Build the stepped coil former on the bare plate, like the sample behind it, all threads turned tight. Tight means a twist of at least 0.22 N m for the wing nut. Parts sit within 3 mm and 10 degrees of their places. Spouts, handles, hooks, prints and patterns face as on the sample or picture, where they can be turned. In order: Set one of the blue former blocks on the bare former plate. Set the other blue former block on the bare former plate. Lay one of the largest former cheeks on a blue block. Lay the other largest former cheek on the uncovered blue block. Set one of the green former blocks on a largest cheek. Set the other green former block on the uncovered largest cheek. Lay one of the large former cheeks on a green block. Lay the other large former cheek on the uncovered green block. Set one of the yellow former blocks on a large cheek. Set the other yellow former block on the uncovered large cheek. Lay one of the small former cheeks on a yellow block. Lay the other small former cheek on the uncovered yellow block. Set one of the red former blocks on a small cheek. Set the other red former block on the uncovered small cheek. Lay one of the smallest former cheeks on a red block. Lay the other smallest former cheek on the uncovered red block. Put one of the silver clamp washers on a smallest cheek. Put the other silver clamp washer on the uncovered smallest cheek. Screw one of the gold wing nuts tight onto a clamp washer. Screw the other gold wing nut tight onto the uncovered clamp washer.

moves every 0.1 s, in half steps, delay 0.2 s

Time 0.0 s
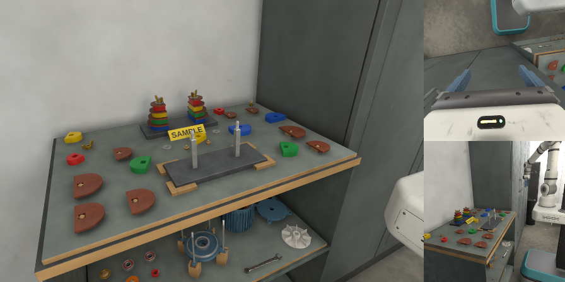C528 R665530412501600501407501462110e636429335

hold
B499500503
B495500512
B489500525
B484500541
R499500498 B479500557
B475499571
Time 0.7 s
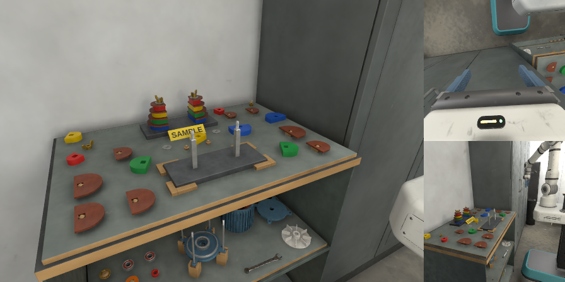C528 R663530409500600501409501459110e638429332

B471498585
B468498596
R497500500 B466497604
B465496610
B465496615
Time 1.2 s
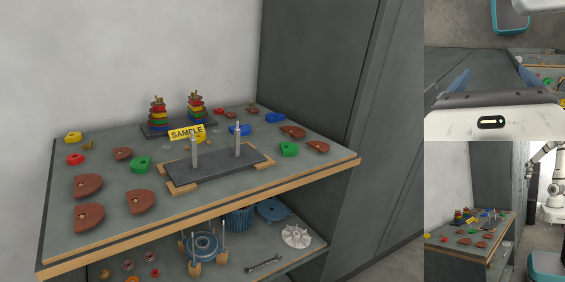C528 R652530398500600501419501441110e644429317

R497500500500498500500 B466495616
B466492609
B468493600
R501500502 B474495589
R490500498 B475491572
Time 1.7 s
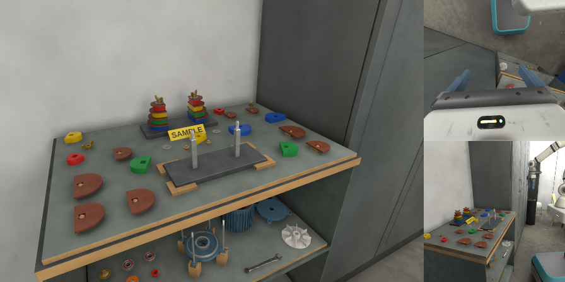C528 R638530380499600501442500418110e654429300

B478489550
R508500506 B484493533
B489492521
R503500503500502500500 B494490506
B499490506
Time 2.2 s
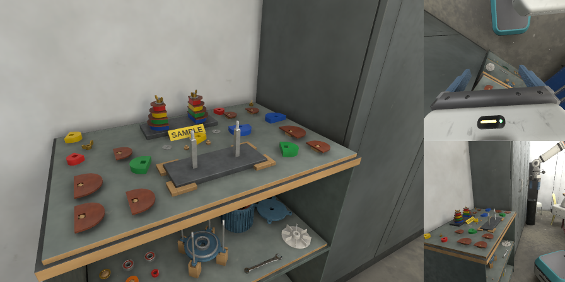C528 R629530367500600501459501409110e661429292

B503490512
B507490523
B510491538
B514491555
B518492571
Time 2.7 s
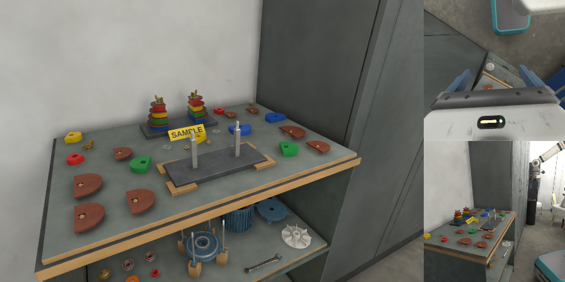C528 R626530368500600501459501409110e659429293

R497500500 B522493587
B526494604
B528495617
R499500498500498500500 B530496627
B533498636
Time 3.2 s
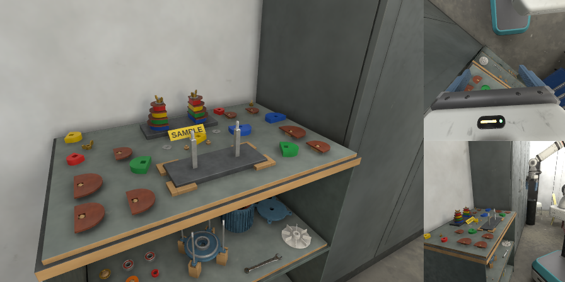C528 R607530365500600501471501404110e650429294

B536500643
B535500645
B536502648
R503500500 B539506642
B538504632
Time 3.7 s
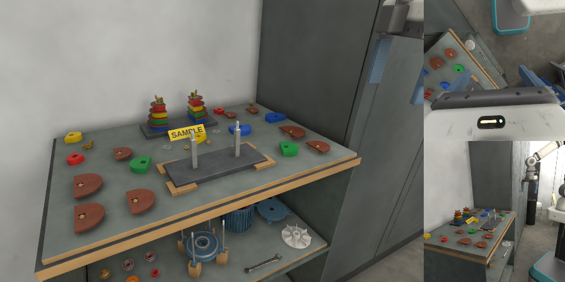C528 R569530346499600500505500400110e631429292

B535501625
B537507617
B535507603
B529501590
R505500522 B527504586
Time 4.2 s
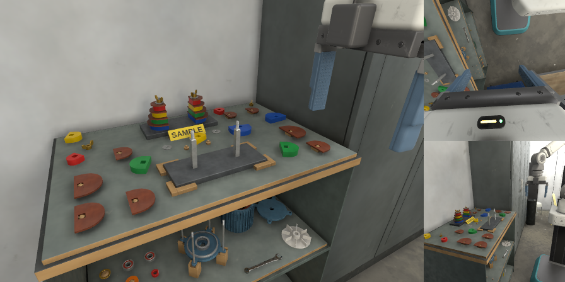C528 R537530310500600501537501407110e614429284

B524507572
R499500490 B518504562
B515506553
R501498502500502500500 B512508536
B507507524
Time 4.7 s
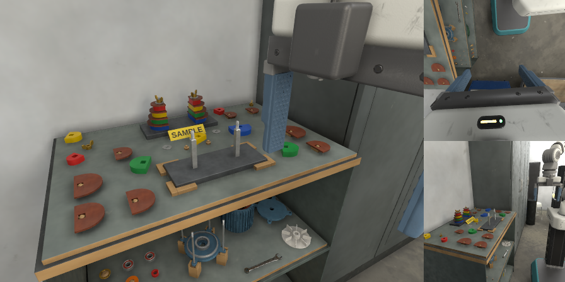C528 R525530291499600500555500417110e606429278

B503507515
R501500507 B502508503
B502508496
B503508488
B505508478
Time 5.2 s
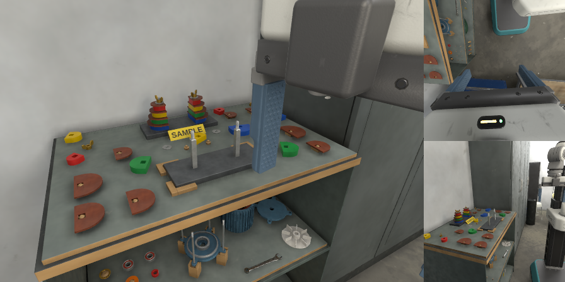C528 R522530284499600501559501419110e603429275

B507508465
B508508453
B510508443
B512507434
B513507423
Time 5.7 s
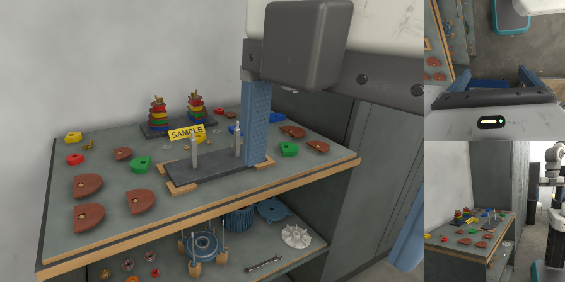C528 R520530288499600501554501416110e600429274

B514507414
R501500502 B515506407
B517506400
B517506392
R501500502500502500500 B518505384
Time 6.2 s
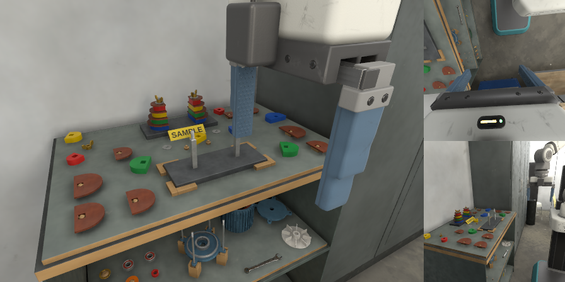C528 R516530300499600501540501408110e594429273

B519504378
B519504372
B519504368
B522500365
B522500366
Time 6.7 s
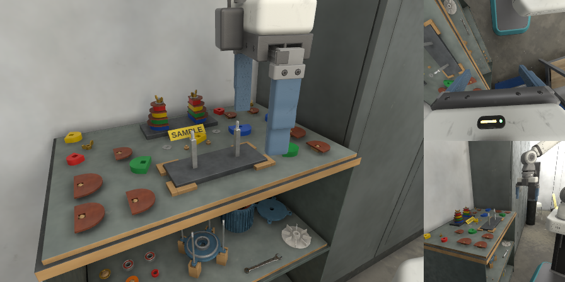C528 R517530322499600501510501401110e583429274

B519504367
B520500369
B522495375
B519501379
B519499378
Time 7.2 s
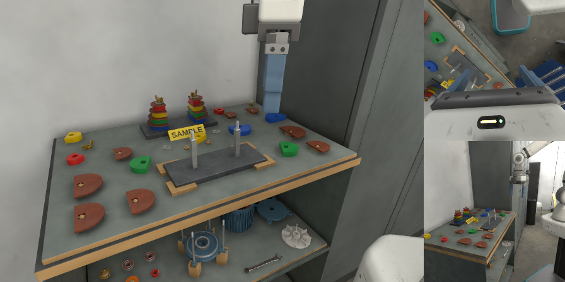C528 R524531349500600500476500403110e571429280

B522492388
B520496392
B520498392
B523492400
B520494408
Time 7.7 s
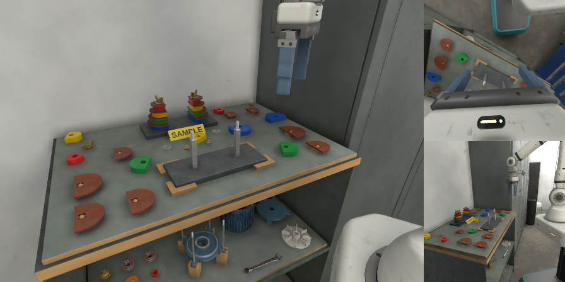C528 R543529364500600502445501416110e563429287

R498502501 B516499414
B517494420
B517492429
B513497438
B512495440
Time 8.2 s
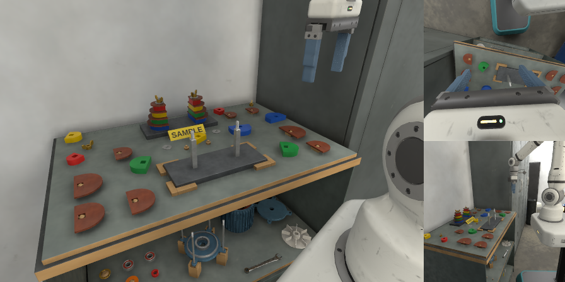C528 R560531380500600500425500434110e558429297

B511493448
B508494453
B506494456
B506492465
R501502507500498500500 B505493471
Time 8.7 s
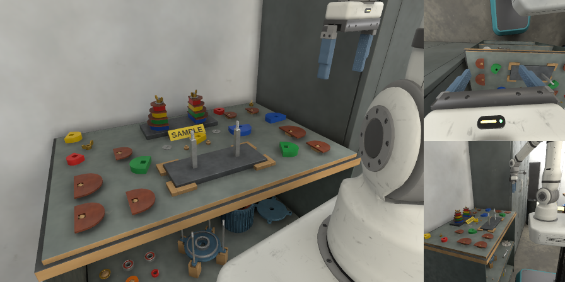C528 R570530382501600501415501447110e556429302

B503493478
B501493486
R498502501
hold
hold
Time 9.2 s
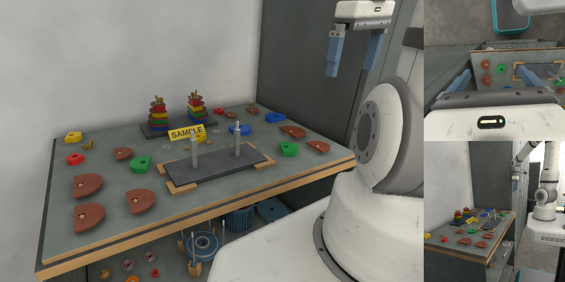C528 R574530384501600501412501452110e555429304

hold
R501500502
hold
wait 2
R498504507499500498478 B500500500
R496510517
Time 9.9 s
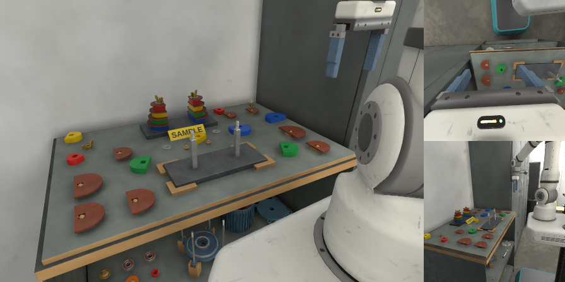C528 R574530384501600501412501452110e555429304

R493526541492500497500
R488540563488500495500
R482556587485498492500
R480562596485498492500
R478564598484500490500
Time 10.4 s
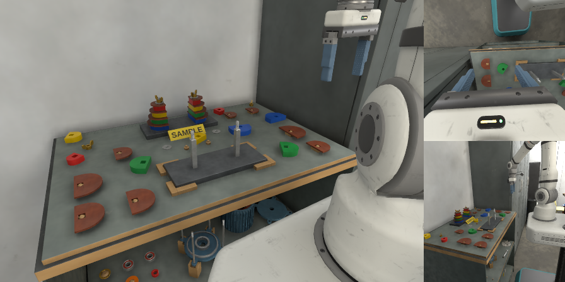C528 R573537394504600494412501452088e558430324

R480564599484500490500
R480566599484498490500
R480566599485498492500
R481564598485500492500
R480564596485500492500
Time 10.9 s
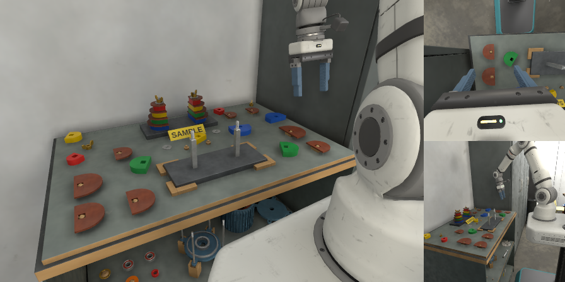C528 R567554420513597478413500451088e557446362

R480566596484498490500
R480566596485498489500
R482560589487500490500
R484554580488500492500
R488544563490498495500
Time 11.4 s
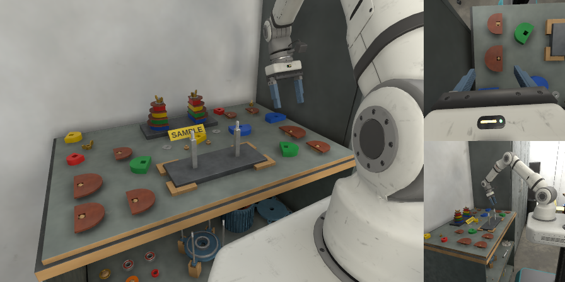C528 R562571446521591464413500450088e552474390

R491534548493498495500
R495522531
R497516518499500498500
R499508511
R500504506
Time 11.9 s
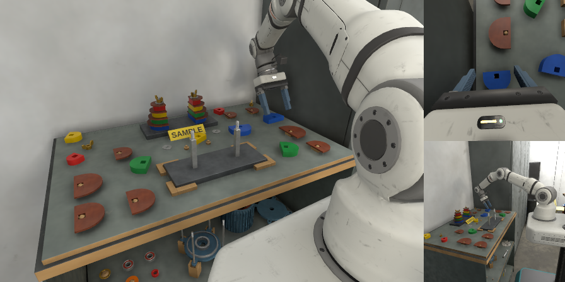C528 R560580460525587458414500450088e549495400

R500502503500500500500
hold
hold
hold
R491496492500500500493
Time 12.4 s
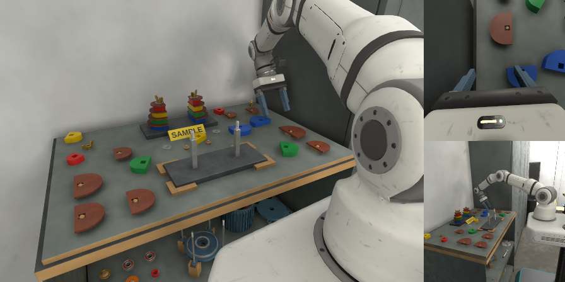C528 R560582461525587457414500450088e549497401

R476496484
R455494475500498500500
R441492469500496500500
R443496467
R455500475500498500500
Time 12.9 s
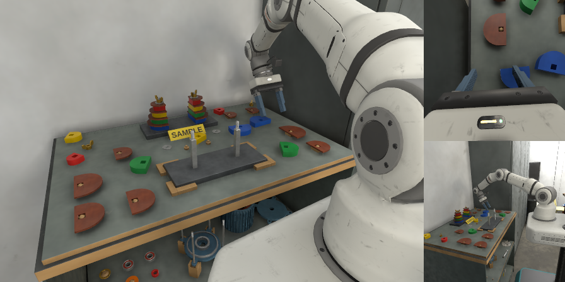C528 R553581458525587457414500449081e544491398

R474504485
R489504493
hold
R500502500
hold
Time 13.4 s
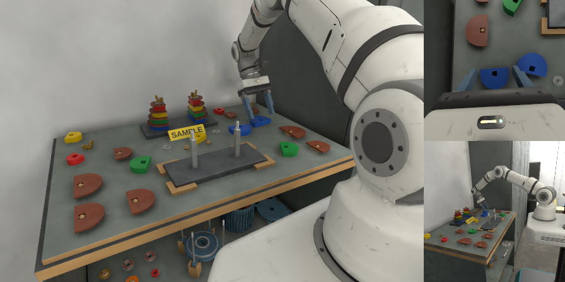C528 R545581453526587458415500448081e541489396

R500500500
hold
hold
R501504502
R503512503
R501522502
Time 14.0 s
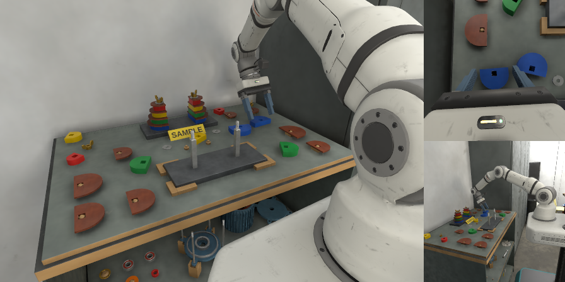C528 R545582453526587458415500448081e541489397

R500528500
R500522500
R500512500500498500500
R500504500
hold
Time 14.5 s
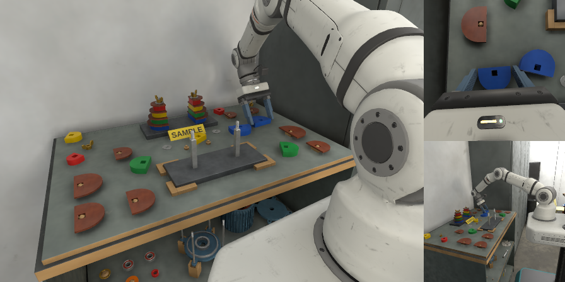C528 R545587454526587458415500447081e541492398

hold
hold
R502500499500500500480
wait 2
R500498500
hold
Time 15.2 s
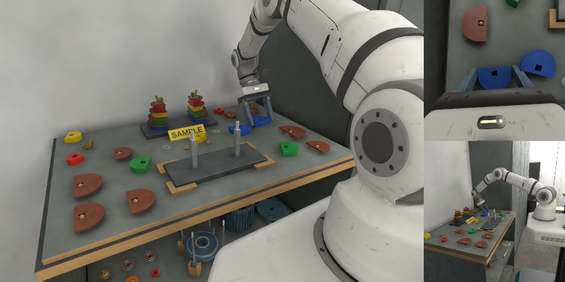C528 R545587454526587458415500447072e541492398

hold
R500494500
R499486498500502500500
R494468487500510500500
R487444469500524500500
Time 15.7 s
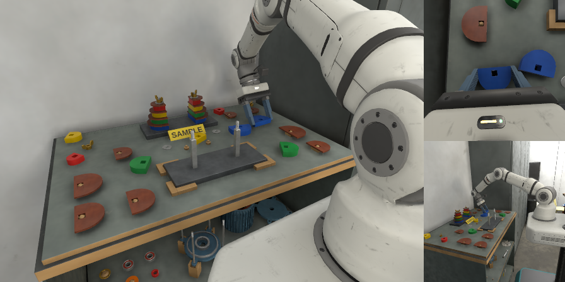C528 R545587454526587458415500447071e541492398

R477428449500540500500
R470424431500556500500
R464428418500566500500
R460434410498570501500
R459442409498572501500
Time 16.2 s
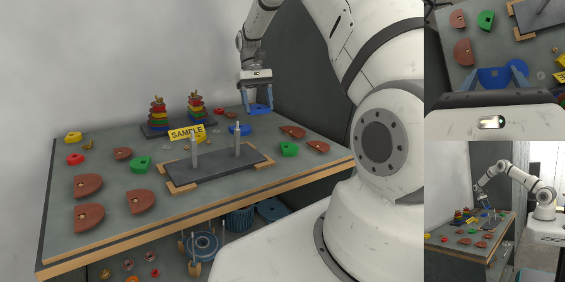C528 R538569439508587452401501484071e543473388

R457448407497574500500
R456452406497576500500
R458458405500576500500
R459466406500576500500
R460474410498572501500
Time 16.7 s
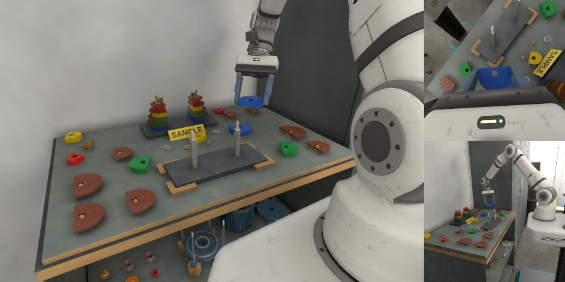C528 R527557415476587457413500550071e548450367

R464486421498564501500
R470498434499554498500
R478510450499540498500
R487520469500524500500
R494520487500512500500
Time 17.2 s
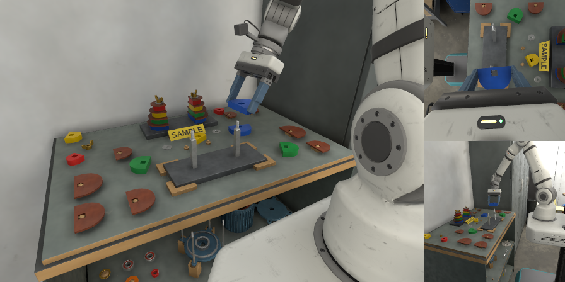C528 R518554395457587476451500587071e550437346

R499512496
hold
hold
R500500500
hold
hold
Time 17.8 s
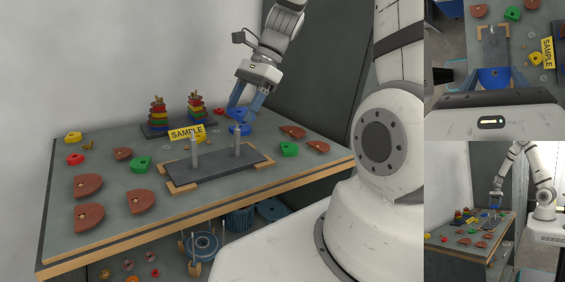C528 R517557393456587478456500590071e550437346

hold
R498502501
R496508501
R496518501
R498526501
R500530500
R502534499
R502544499
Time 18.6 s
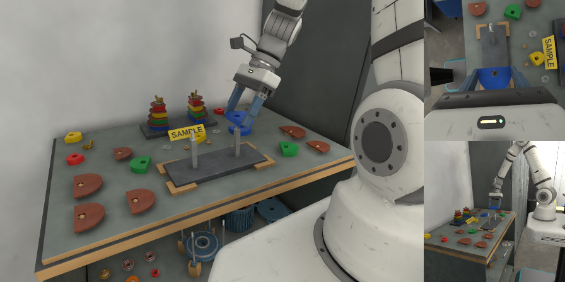C528 R516562394456587478456500590071e549439350

R501556502
R500564500
R500564500
R502556499
R500546500
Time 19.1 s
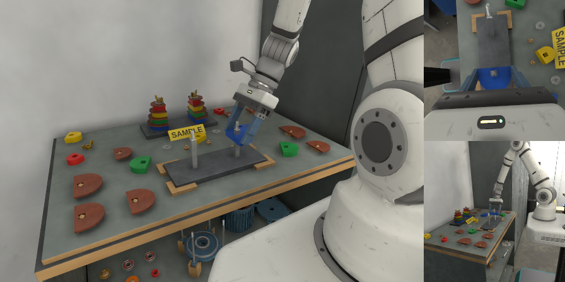C528 R516576394456587478456500590071e548446362

R500528500
R500514500
hold
hold
R502502499499500498517
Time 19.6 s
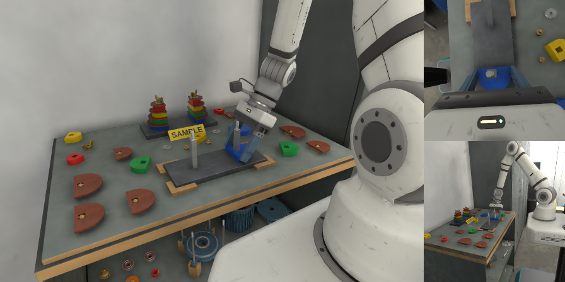C528 R516584394455587478455499590071e547450367

hold
hold
hold
R497502500
hold
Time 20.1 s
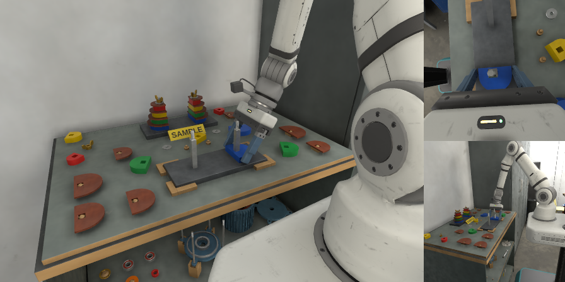C528 R516584394455587478455500589087e547450367

R497498500
R498490501
R500466506500496500500
R502434511500490500500
R505420530500474500500
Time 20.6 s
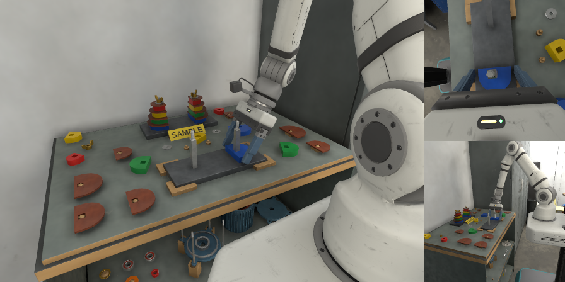C528 R516583394456587478455500589088e547448365

R508424559500454500500
R512450582498436501500
R514480593498426501500
R515508595500422500500
R515528595500422500500
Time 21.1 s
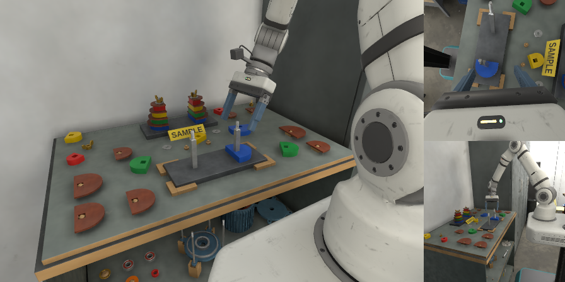C528 R518566407467587463425500566088e546451368

R514540590500424500500
R513546586500430500500
R511546575500440500500
R510544560501450502500
R507536544501462502500
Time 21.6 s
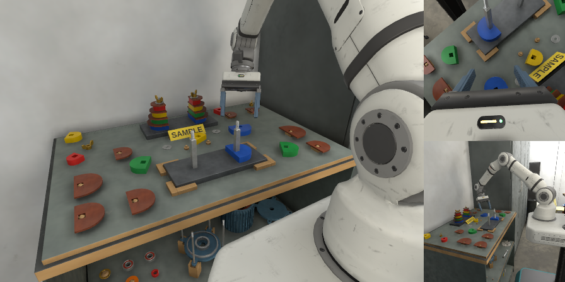C528 R523574432498587450400500505088e538473387

R505528530500474500500
R503518519500484500500
R502510509
R501504502
hold
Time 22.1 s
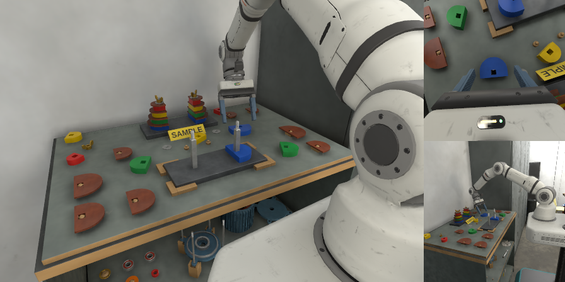C528 R524581441511586451402500479088e535483392

hold
hold
R500502500500498500500
R503508500
R503516500
R503520500
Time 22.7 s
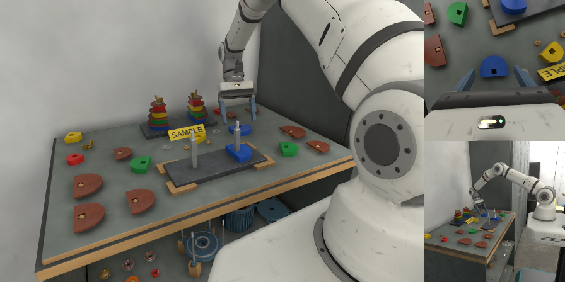C528 R524582441511587451403500477088e535484393

R502520499502500499500
R500520500
R500514500
R500508500
hold
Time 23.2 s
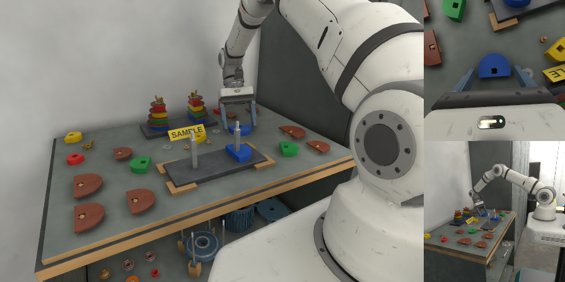C528 R525587441512587452403501477088e534486394

hold
hold
R500500500500500500473
hold
hold
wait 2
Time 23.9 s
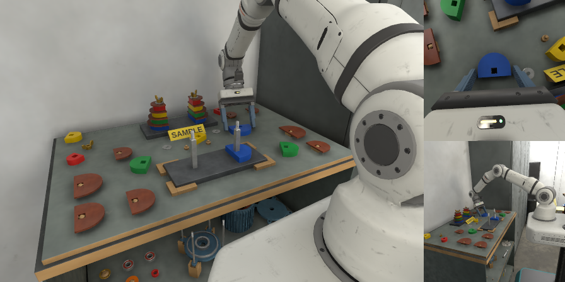C528 R525588441512587452403501477074e534486394

hold
R500494497
R499488496500502500500
R491472484500510500500
R480454464500524500500
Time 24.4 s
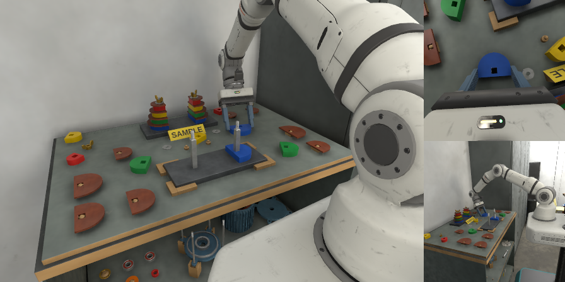C528 R525586441512587452402501478071e534485394

R469438442500536500500
R460434426500546500500
R454436418498552501500
R453438414498556501500
R450442411500556500500
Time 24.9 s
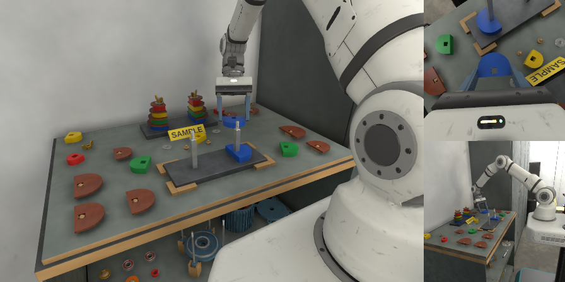C528 R517574428497587451400501507071e535471385

R449446410500558500500
R449450410498558501500
R450454408498558501500
R450460408500558500500
R453466411500556500500
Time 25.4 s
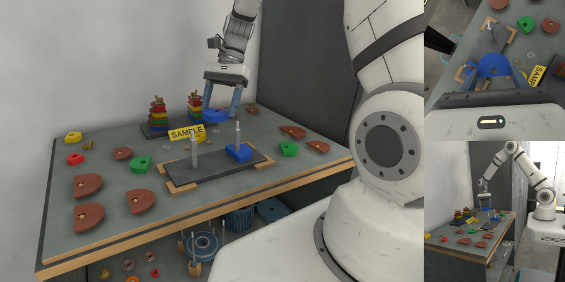C528 R502559402470587461420500560071e539446359

R456478421498550501500
R464492433498542501500
R472506452499530498500
R484516472500518500500
R491516487498510501500
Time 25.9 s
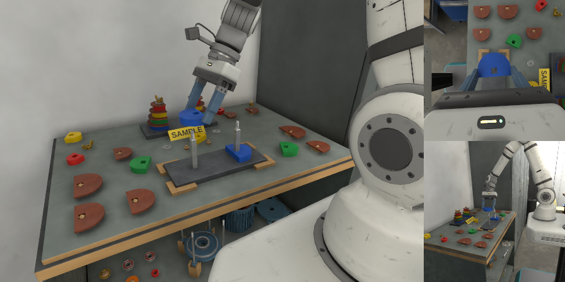C528 R492555383457587476452500588071e541436340

R499510496
R502504499
hold
R500500500
hold
